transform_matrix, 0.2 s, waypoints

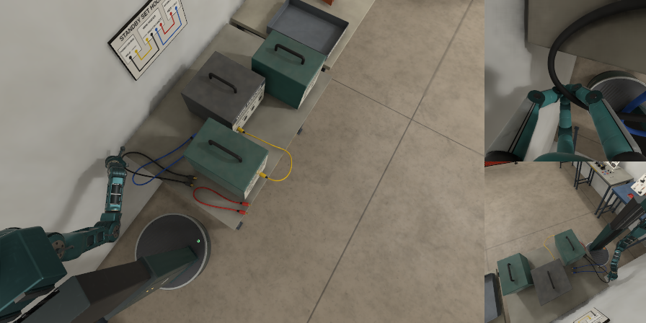R 462 -189 798, 27 6 -96, -96 2 -27, 0, tips 0 -6 154, 6 3 154, -5 3 155. Base. Camera -278 -508 2102, 24 -16 -96, -64 -77 -3
matrix: -0.001 -0.962 0.272 0.462 -0.998 0.018 0.060 -0.189 -0.063 -0.271 -0.961 0.798; gripper: 0.000; thumb: 0.000 -0.006 0.154; index: 0.006 0.003 0.154; middle: -0.005 0.003 0.155
base: 0.000 0.000 0.000

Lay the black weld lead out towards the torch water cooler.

matrix: -0.003 -0.962 0.271 0.462 -0.998 0.019 0.059 -0.189 -0.062 -0.271 -0.961 0.822; gripper: 0.052; thumb: 0.000 0.027 0.130; index: -0.031 -0.018 0.117; middle: 0.034 -0.019 0.115
